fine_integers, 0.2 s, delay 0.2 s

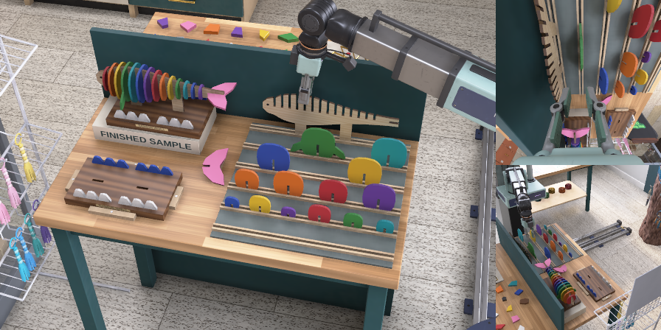R 678 -182 200, 11 1 -99, -1 100 0, 26. Base. Camera 412 1236 1384, 20 -68 -70, -97 -25 -4
67810,-18179,20026,-94,30359,72,2599,0,0,0

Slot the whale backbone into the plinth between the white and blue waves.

64249,-21012,18467,-87,30039,96,2600,-1,22,0
